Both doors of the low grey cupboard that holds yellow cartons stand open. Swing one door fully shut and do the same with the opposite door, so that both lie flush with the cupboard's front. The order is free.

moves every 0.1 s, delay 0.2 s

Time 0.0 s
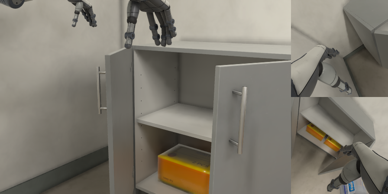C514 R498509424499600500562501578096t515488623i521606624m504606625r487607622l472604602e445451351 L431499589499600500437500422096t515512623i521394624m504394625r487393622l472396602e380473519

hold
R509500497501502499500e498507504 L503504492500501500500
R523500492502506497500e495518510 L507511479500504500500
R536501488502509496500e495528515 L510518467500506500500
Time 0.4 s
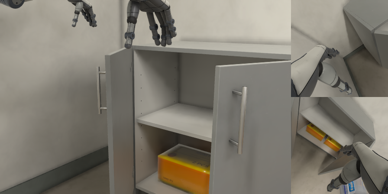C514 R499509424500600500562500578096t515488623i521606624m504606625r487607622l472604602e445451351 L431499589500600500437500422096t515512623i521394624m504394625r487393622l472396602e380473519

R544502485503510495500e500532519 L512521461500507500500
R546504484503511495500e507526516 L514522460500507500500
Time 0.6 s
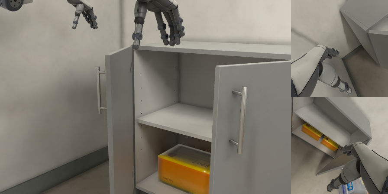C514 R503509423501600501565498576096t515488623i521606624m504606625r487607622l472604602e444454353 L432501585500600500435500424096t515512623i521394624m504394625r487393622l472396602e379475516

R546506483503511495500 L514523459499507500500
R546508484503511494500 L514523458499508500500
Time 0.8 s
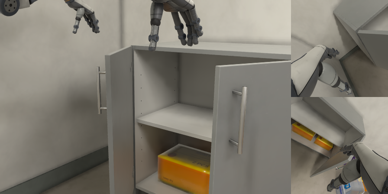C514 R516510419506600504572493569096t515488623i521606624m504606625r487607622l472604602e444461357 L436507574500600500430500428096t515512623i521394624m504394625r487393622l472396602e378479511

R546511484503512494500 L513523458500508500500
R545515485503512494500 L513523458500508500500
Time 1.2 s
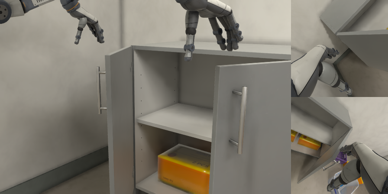C514 R536514413514599507582485555096t515488623i521606624m504606625r487607622l472604602e451468362 L442516556500600501422500437096t515512623i521394624m504394625r487393622l472396602e375486500

R528532492503511494500 L513521462500507500500
R517532497502509495500 L511518468500506499500
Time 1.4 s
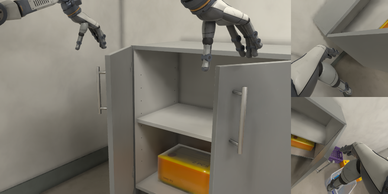C514 R546519410519598508585479548096t515488623i521606624m504606625r487607622l472604602e455471365 L445521547500600500419500441096t515512623i521394624m504394625r487393622l472396602e374488494

R507529501501507496500 L508514475500505499500e492501493
R502519502501504498500 L505508484e492499501
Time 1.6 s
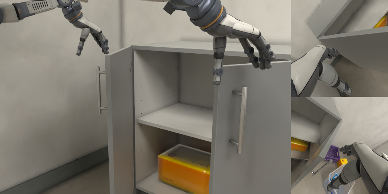C514 R551526409523597509588475540096t515488623i521606624m504606625r487607622l472604602e457476370 L448526539500600500416500445096t515512623i521394624m504394625r487393622l472396602e374489489

R500508501 L501504493
L500501499499500500500
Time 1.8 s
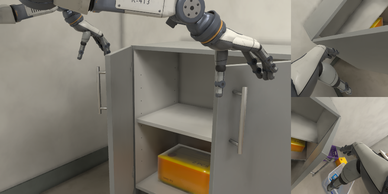C514 R552532410526596509589473536096t515488623i521606624m504606625r487607622l472604602e457479375 L450528534500600501414501448096t515512623i521394624m504394625r487393622l472396602e372490487

hold
hold
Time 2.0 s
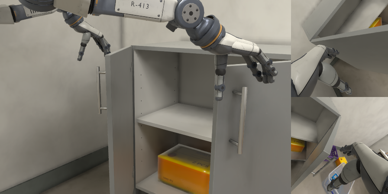C514 R552533410526596509589473536096t515488623i521606624m504606625r487607622l472604602e457480376 L450529533500600500414501448096t515512623i521394624m504394625r487393622l472396602e371490487

R498500506 L505500500
R494501515 L512500498
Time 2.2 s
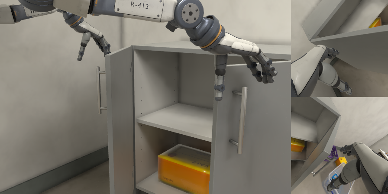C514 R552533410526596509589473536096t515488623i521606624m504606625r487607622l472604602e456480376 L450529533500600500414500448096t515512623i521394624m504394625r487393622l472396602e371490488

R491501524 L519501497e513500503
R489501527500499500500 L522501496501500499500e512498508
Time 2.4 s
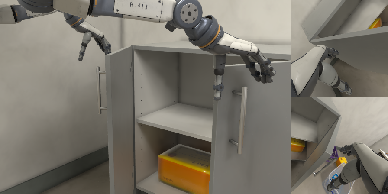C514 R552533411526596509589473536096t515488623i521606624m504606625r487607622l472604602e456480376 L451529533500600500414500448096t515512623i521394624m504394625r487393622l472396602e372490488

R488500532500498500500 L523501496e510497510
R487501538500497500500 L523501496501500498500e510497511
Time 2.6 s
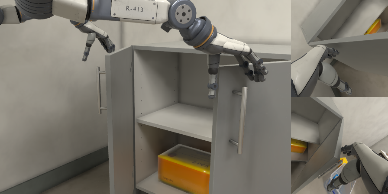C514 R549533418526596509589472536096t515488623i521606624m504606625r487607622l472604602e454483380 L456529533501600500414500448096t515512623i521394624m504394625r487393622l472396602e375490489

R489501545500495500500e498508517 L524501497501500497500e511497510
R492501549500495500500e506505513 L525501498501500496500i502495498e512496511
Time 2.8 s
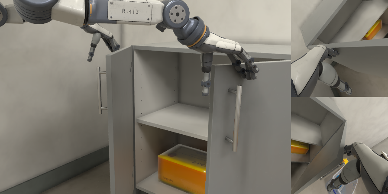C514 R546533425526596509589472537096t515488623i520606624m504606625r487607622l472604602e452485385 L461529532501600501415501448096t515512623i519398625m504394625r487393622l472396602e377489491

R496500552501495500500e512505515 L525501500502500496500i502496499e513495512
R499500553501495500500e516505519 L523502503502500497500e514494512
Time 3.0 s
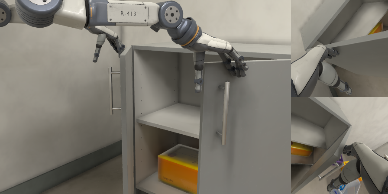C514 R544533435526596510587472541096t515488623i520605624m504606625r487607622l472604602e451487389 L466530531503600502415504448096t515512623i520396625m504394625r487393622l472396602e380488493

R503500553500495500500e521504521 L523502504501500497500e515493512
R507500552501495500500i501501500e523503527 L523502505501500497500i499501500e516492512
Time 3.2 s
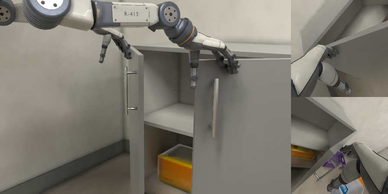C514 R543533447526596512586472543096t515488623i521605624m504606625r487607622l472604602e453488392 L472530532506600504415507448096t515512623i521393624m504394625r487393622l472396602e383487496

R511501550501496500500e522502532 L522502506502500497500e517492509
R514500548501496500500e523500534 L522501508502500497500
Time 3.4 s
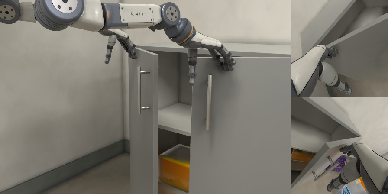C514 R543533456525596512584472546096t515488623i521605624m504606625r487607622l472604602e457489397 L476530533507600504415509448096t515512623i522393624m504394625r487393622l472396602e386486499

R516500543501496500500 L521501509501500497500
R517500538500496500500 L520501509501499497500
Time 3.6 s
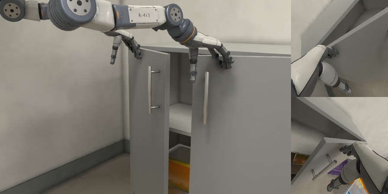C514 R546533469525596514582472549096t515488623i521605625m504606625r487607622l472604602e462490405 L482531535510599506415511448096t515512623i521394624m504395626r487393622l472396602e390484501

R517500533500497500500 L518501509502499497500
R517499529501497500500 L517502510502500498500
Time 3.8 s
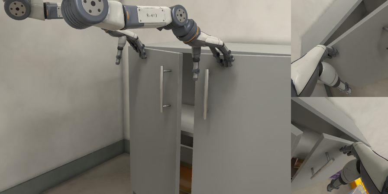C514 R549533479524596515581472551096t515488623i521605625m504606625r487607622l472604602e467489412 L486531537512599507415513448096t515512623i521394624m504394625r487393622l472396602e394482502

R515500525501497500500 L515502510502500498500
R514500520501498500500 L513501509502500498500
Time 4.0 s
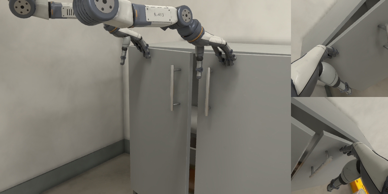C514 R552533484524596515580472553096t515488623i521605625m504606625r487607622l472604602e472488418 L489531538513599508416515448096t515512623i521394624m504394625r487393622l472396602e398481502

R512500515 L510501508501500498500
R509499512500499500500 L507501506501500498500
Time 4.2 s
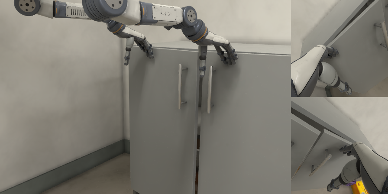C514 R556533491523596516579472555096t515488623i521605625m504606625r487607622l472604602e476485423 L494532541515598509416518448096t515512623i521394624m504394625r487393622l472396602e402479502

R505500507500499500500 L504500503
hold
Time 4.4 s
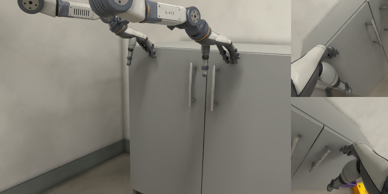C514 R559533494523596516578472555096t515488623i521605625m504606625r487607622l472604602e480483427 L496532543516598510416519449096t515512623i521394624m504394625r487393622l472396602e404478503

L500500501
R500500500
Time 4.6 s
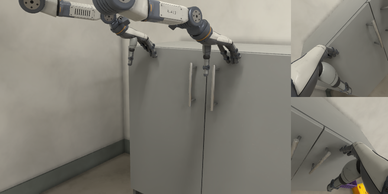C514 R560533495523596516578472556096t515488623i521605625m504606625r487607622l472604602e481482429 L496532543517598511416520449096t515512623i521394624m504394625r487393622l472396602e405477503

R500500500 L500500500
R494499493 L494499493
R485497482 L485498482
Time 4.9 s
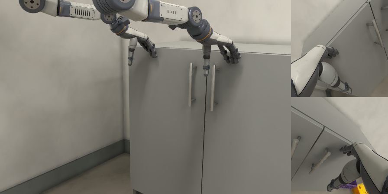C514 R560533495523596517578471556096t515488623i521605625m504606625r487607622l472604602e481482429 L497532544517598511416520449096t515512623i521394624m504394625r487393622l472396602e405477503

R480495475 L479496475
R479493474 L479493474
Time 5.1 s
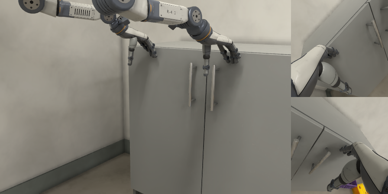C514 R559533494523596517578472556096t515488623i521605625m504606625r487607622l472604602e480483427 L496532542517598511416520449096t515512623i521394624m504394625r487393622l472396602e404478503

R479492474 L479491474e472511494
R480489475 L479489475e473507500
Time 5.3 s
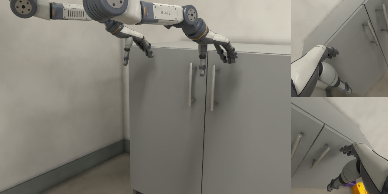C514 R555532490523596517578471556096t515488623i521605625m504606625r487607622l472604602e476486421 L492531538517598511417520449096t515512623i521394624m504394625r487393622l472396602e398482500

R480487476 L479488475e475504502
R480486477500499500500 L480486476e478504499
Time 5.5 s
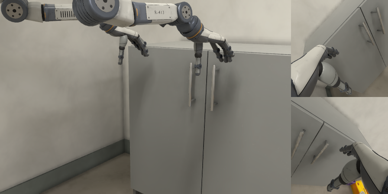C514 R550530483523596517578471556096t515488623i521605625m504606625r487607622l472604602e471488414 L487529531517598511417521449096t515512623i521394624m504394625r487393622l472396602e392485498

R486489483 L486489482e486503497
R494496492499500500500 L494496492
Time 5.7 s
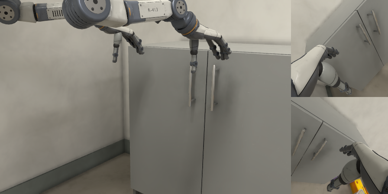C514 R545527478523596517578471556096t515488623i521605625m504606625r487607622l472604602e467489408 L482526526517598511417521448096t515512623i521394624m504394625r487393622l472396602e386486498

hold
hold
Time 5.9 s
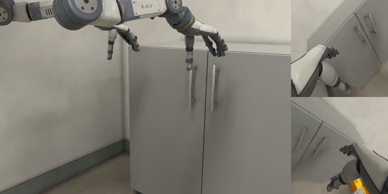C514 R542525473523596518578471556096t515488623i521605625m504606625r487607622l472604602e465489403 L479523521518598511417521448096t515512623i521394624m504394625r487393622l472396602e382487497

hold
hold
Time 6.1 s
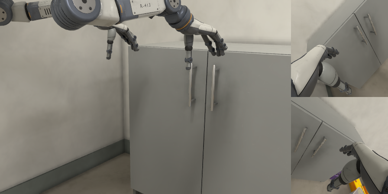C514 R542524473523596517578471556096t515488623i521605625m504606625r487607622l472604602e464489403 L478523521517598511417520448096t515512623i521394624m504394625r487393622l472396602e382487497

hold
hold
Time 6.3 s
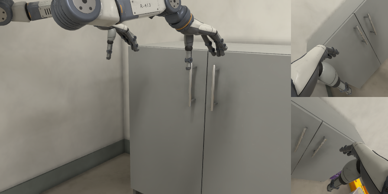C514 R542525473523596517578471556096t515488623i521605625m504606625r487607622l472604602e464489403 L478523521517598511417520448096t515512623i521394624m504394625r487393622l472396602e382487497

hold
hold
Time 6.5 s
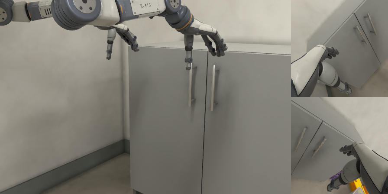C514 R542525473523596517578471556096t515488623i521605625m504606625r487607622l472604602e464489403 L478523521517598511417520448096t515512623i521394624m504394625r487393622l472396602e382487497

hold
hold
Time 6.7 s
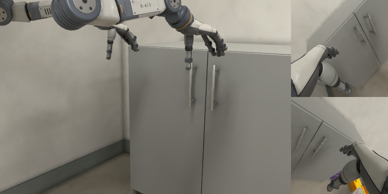C514 R542525473523596517578471556096t515488623i521605625m504606625r487607622l472604602e464489403 L478523521517598511417520448096t515512623i521394624m504394625r487393622l472396602e382487497

hold
hold
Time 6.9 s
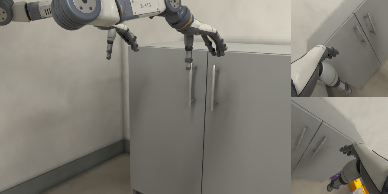C514 R542525473523596517578471556096t515488623i521605625m504606625r487607622l472604602e464489403 L478523521517598511417520448096t515512623i521394624m504394625r487393622l472396602e382487497

done
